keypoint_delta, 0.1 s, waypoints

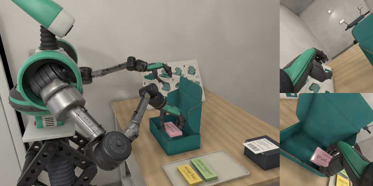R 114 513 923, 0 100 -1, 95 0 31, 51, tips 15 13 124, 21 78 125, 4 79 125, -13 79 122, -27 75 109. L 132 385 1264, 56 83 9, -81 56 -17, 40, tips 15 -19 124, 21 -74 125, 4 -74 126, -12 -75 121, -27 -76 109. Base. Camera 624, -2 35 94, 100 5 0

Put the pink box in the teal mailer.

R513507573512501506486501495t500515498i500493499m500495499r500498500l500500500 L501500500504497501496502500t500500500i500500500l500500500 B500500500
